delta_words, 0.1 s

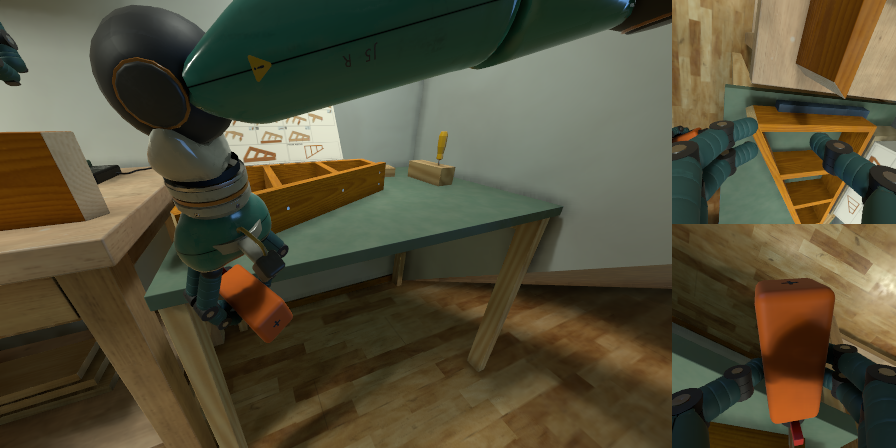R -112 205 229, -5 96 27, -64 18 -75, 35, tips 0 -21 142, 12 30 148, -12 31 148. L -353 -56 282, -1 94 35, -49 -31 81, 44, tips 0 31 145, 12 -30 147, -12 -30 147. Base. Head 0 25. Camera 235, 0 42 91, 100 0 0

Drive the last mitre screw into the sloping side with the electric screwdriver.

R left 7 up 3 away 6 tipleft 1 close 15t500532481i500468489m500467488 L left 1 down 1 away 1 tipaway 0 close 1t500500500i500500500m500500500 B500500500
